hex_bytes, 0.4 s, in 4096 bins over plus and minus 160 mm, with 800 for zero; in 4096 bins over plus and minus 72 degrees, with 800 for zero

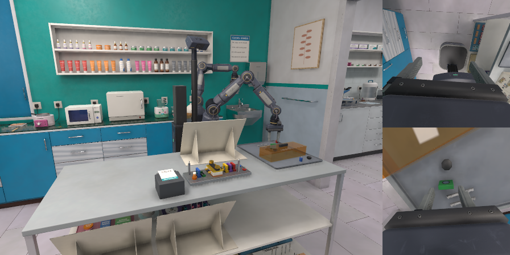R 604 464 1504, 0 100 0, -100 0 -5, 54. L 417 152 2080, 0 100 0, 26 0 -97, 110. Base. Camera 537, 0 23 97, 100 1 0

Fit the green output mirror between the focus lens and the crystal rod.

7F57EB94A7FD80080E8C4800800800800800800000800800800
